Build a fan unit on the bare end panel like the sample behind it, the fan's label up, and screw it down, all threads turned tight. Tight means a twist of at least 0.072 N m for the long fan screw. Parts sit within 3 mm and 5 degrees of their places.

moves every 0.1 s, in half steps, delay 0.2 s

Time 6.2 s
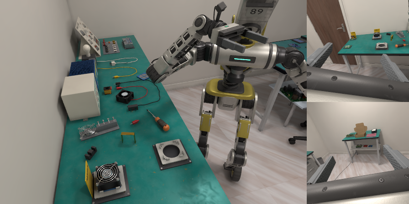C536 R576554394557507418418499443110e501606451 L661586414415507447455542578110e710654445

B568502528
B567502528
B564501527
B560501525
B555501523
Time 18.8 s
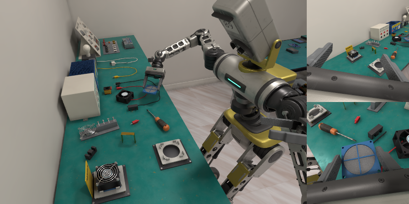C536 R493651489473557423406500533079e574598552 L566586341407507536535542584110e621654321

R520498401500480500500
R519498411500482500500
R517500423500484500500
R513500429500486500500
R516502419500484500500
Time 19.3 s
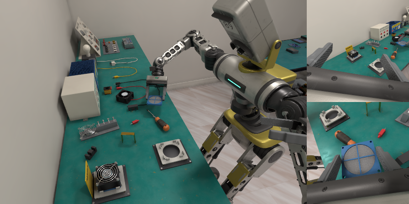C536 R498651462488558419401500515079e560599551 L566586341407507536535542584110e621654321

R519502405498482499500
R521504397497480501500
R522508396499478502500
R521512397500480500500e404520441
R519514399500480500500e407516431
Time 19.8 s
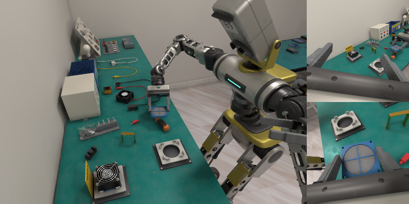C536 R503652438501557418400500498079e541603545 L566586341407507536535542584110e621654321

R520516401500480500500e413514425
R520518408500482500500
R515512429500486500500
R511508455500490500500
R505504478
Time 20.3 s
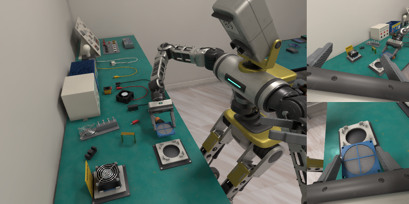C536 R508656411517557420402500480079e517608526 L566586341407507536535542584110e621654321

hold
hold
hold
R502500486
R507500466
R513500443
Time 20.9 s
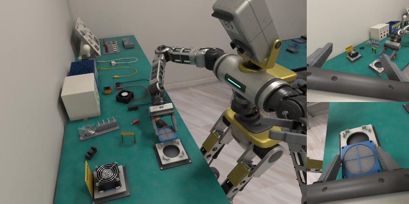C536 R509656407519557420403500477079e512610520 L566586341407507536535542584110e621654321

R516500427
R516504432
R513510447
R507518473
R501522492e495500484
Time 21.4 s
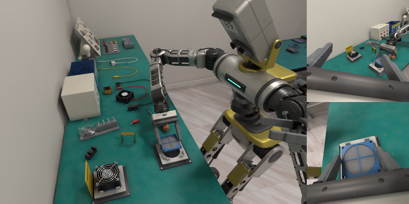C536 R512657394519557420403500477079e504609506 L566586341407507536535542584110e621654321

R499522502e499504496
R500516500
R500510500
hold
hold
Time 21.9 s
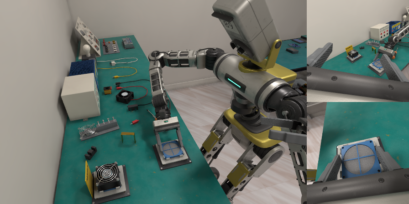C536 R513662389519557420403500477079e503610502 L566586341407507536535542584110e621654322

R500502500
hold
R499504502
hold
R500502500
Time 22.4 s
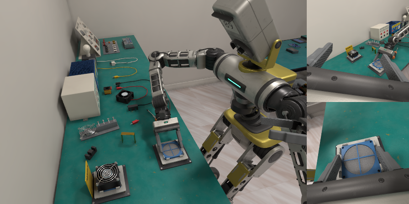C536 R513663389519557420403500477079e503611502 L566586341407507536535542584110e621654321

R500502500502500501517
hold
R500502500500500500500
hold
hold
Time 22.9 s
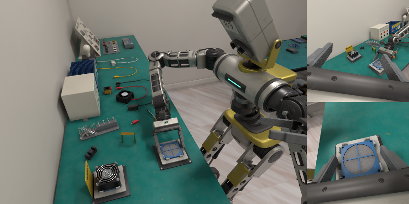C536 R513663389519558421403500477096e503611502 L566586341407507536535542584110e621654321

hold
R499480502
R497464509500500500504
R480462534502506501500
R465468560503512499500
R453480579504514499500
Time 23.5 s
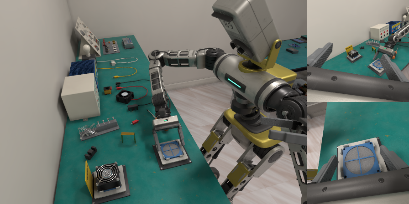C536 R513659390519557420403500477097e503609503 L566586341407507536535542584110e621654321

R447494590504516499500
R444500593504518499500
R443500595504518499500
R443500595506518500500
R443502595506518500500
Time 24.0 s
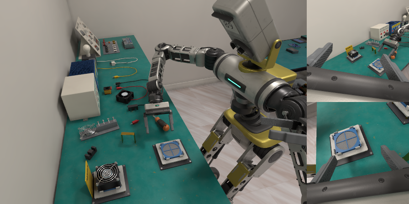C536 R500655411508560421400501491100e514606523 L566586341407507536535542584110e621654321

R441502594504518499500
R441500594504518499500
R443500595507518498500
R443500595507518498500
R443500595504518499500
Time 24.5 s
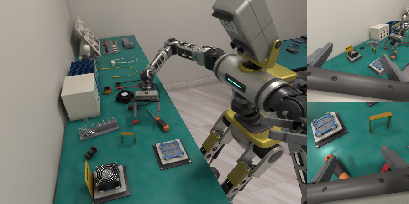C536 R486655434496563423400501506100e528605537 L566586341407507536535542584110e621654321

R443500595504518499500
R443502595506518500500
R443500595506518500500
R443500597506518500500
R443500595504518499500
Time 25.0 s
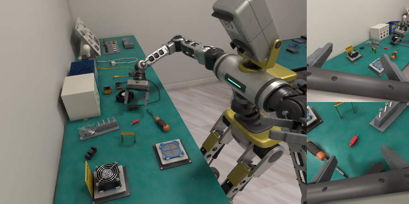C536 R470655463483568428403501525100e537603543 L566586341407507536535542584110e621654321

R446500594504518499500
R450500587506516500500
R459500567504514499500
R472500546503510499500
R486500523
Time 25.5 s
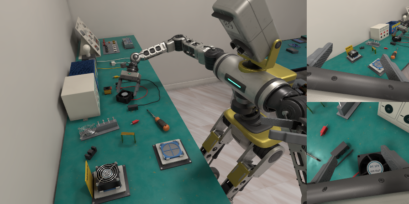C536 R455655489472571435408500540100e539603544 L566586341407507536535542584110e621654321

hold
hold
hold
hold
R499516502
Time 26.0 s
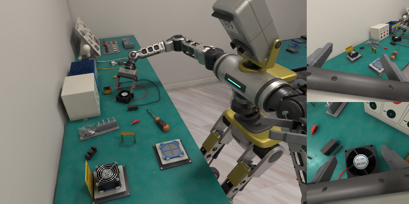C536 R451655495470572437410500544100e538603543 L566586341407507536535542584110e621654321

R499534502
R499542502
R501542503
R501534503
R499524502
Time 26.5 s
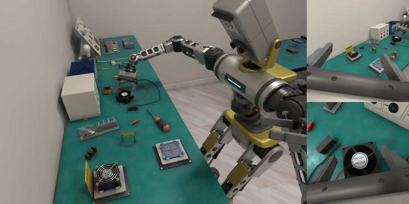C536 R451659495470572437410500544100e537604542 L566586341407507536535542584110e621654321

R500514500
hold
hold
R499500502502500501473
hold
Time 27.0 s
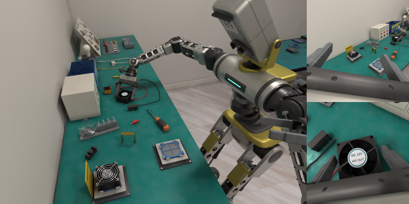C536 R451666495470572437410500544100e536605542 L566586341407507536535542584110e621654321

hold
hold
hold
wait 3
R500480500
R501458496500502500500
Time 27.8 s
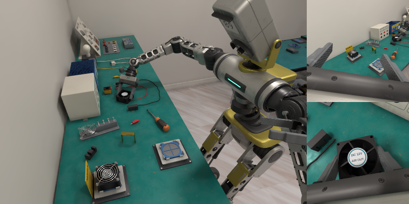C536 R451666495470572438410500544080e536605542 L566586341407507536535542584110e621654321

R506436481501504498500
R512424464504508495500
R521428442509512492500
R528440421514516490500
R536454411515520488500
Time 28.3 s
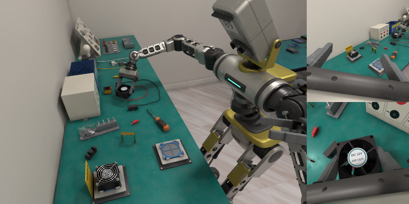C536 R453652490469575441412501548080e538603543 L566586341407507536535542584110e621654321

R538464409515520488500
R545474409515520488500
R548484413515522486500
R544492424513520487500e452492467 Le500500500
R538496437509516490500
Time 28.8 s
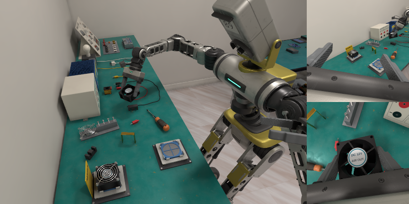C536 R462642469468584457421502561080e533602540 L566586341407507536535542584110e621654321

R540500437509516492500
R549502430509518492500
R558500420508518496500
R563500418504520499500
R567500419499520502500
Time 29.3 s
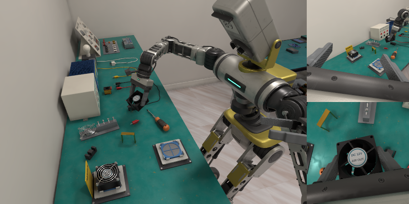C536 R476642447469591473434500575080e520600530 L566586341407507536535542584110e621654321

R567498423498520506500e452490429
R559498437495516509500e463486435
R551498447495514509500e468496439
R556502447494514511500e466500424
R564504439494516513500e464500400
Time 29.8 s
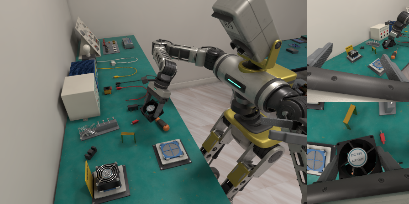C536 R492641427460589478447498585080e507598512 L566586341407507536535542584110e621654321

R573508433491518514500e467500377 Le500500500
R578514431491520516500e476498357
R581520434491518516500e492484346
R580524436491518514500e513458340
R578530442494518513500e534450339
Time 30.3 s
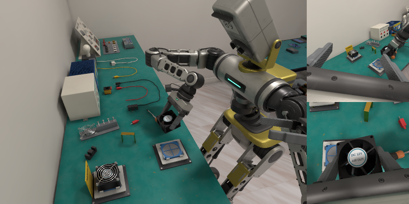C536 R511644410445581479462498592080e498599483 L566586341407507536535542584110e621654322

R575532447494516513500e552454349
R560526459495512509500e553466385
R540518473496508505500e541476427
R521508488e525488464
hold
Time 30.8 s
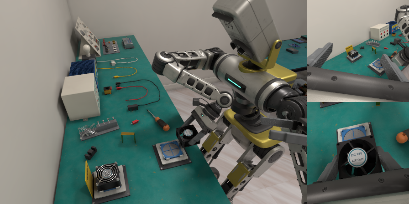C536 R529651396433573484476499597080e507588443 L566586341407507536535542584110e621654321

hold
R500500500
R498500499
R484500497499500502500e500482506
R465500491e499468515
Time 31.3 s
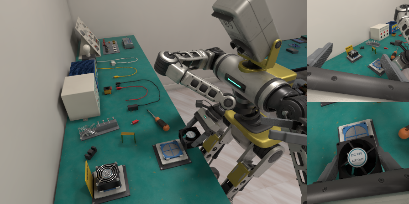C536 R531652395433573484476500597080e510586439 L566586341407507536535542584110e621654322

R440500484e489470532
R422500481
R422502481
R436508483
R465516491
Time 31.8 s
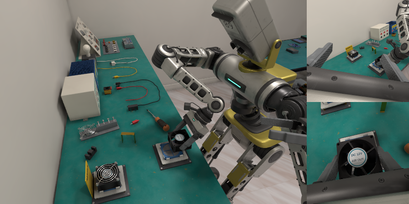C536 R517653392433572484476500597080e508581445 L566586341407507536535542584110e621654321

R490522499e493524502
R502522501
R500518500
R500510500
hold
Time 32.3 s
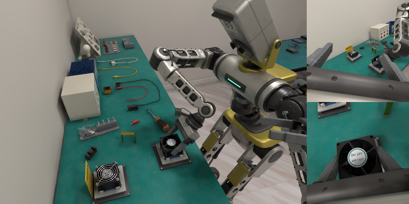C536 R510657390433572484476500597080e506585448 L566586341407507536535542584110e621654321

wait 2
R500500500
R500502500
hold
R500502500
hold
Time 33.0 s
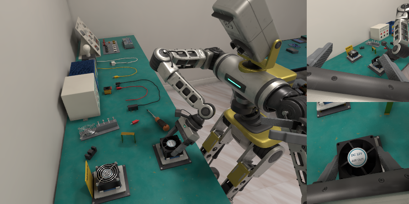C536 R510659390433572484476500597080e506587448 L566586341407507536535542584110e621654321

R500502500500500500516
hold
hold
hold
hold
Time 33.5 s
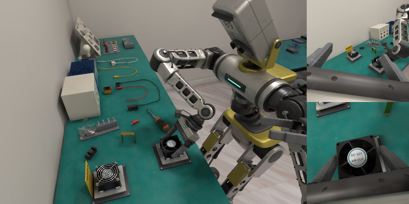C536 R510659390433572484476500597096e506587448 L566586341407507536535542584110e621654321

hold
R504482501 L486510504501504498500
R508464503 L468522508500510494500
R504440506 L448536512501516490500
R492428510500498500492 L429548517501522485500
R458450520501494498500 L420556520501526484500
R422484527501492496500 L415558520502526482500
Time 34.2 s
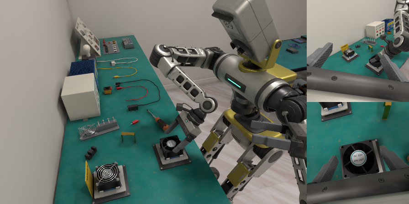C536 R511650391433572483476500597094e506583450 L557592343411512544545539580110e620656323

R403504531501490496500e481496590 L417560523502528482500
R401506531501490498500 L420562524502528482500
R403506531501490498500 L427564529502528482500
R403508531501490496500 L434566533500530481500
R403506531501490496500 L444566536500530481500
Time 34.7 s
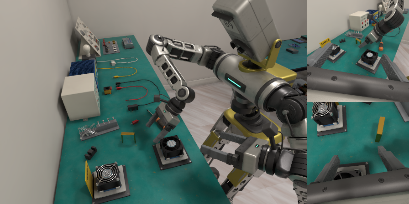C536 R489646398436574479468500595088e502579471 L535608349429524566570528566110e616654321

R403506531501490498500e503508556 L454566537502530480500
R403506531501490498500 L463564541502530480500
R403506531503490499500 L471564543500530481500
R403506531503490499500 L477562545500530481500
R404506529501490496500 L480558542502528482500e451508520
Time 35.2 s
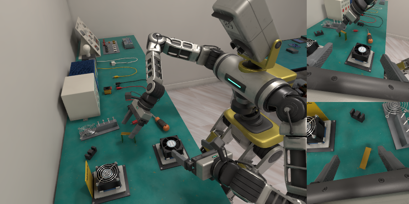C536 R463648407441576474459500591088e501582488 L522626360456534583590513542110e604652320

R403506531501490496500 L484544530501520485500
R403506531501488498500 L489530520501514492500
R405506532501488498500e496518494 L495514509
R406504530503490499500
R406504528503490499500 L500500500498500499500
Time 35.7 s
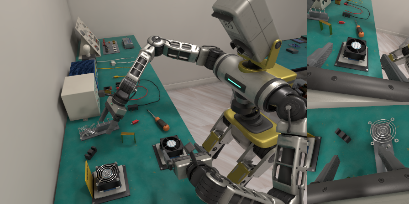C536 R436650415446578469451500587088e501587493 L518638368478537590597500523110e592653323

R413504526503490499500
R434504522501492498500 L500500500500500500500
R455502515
R477502507502498501500
hold
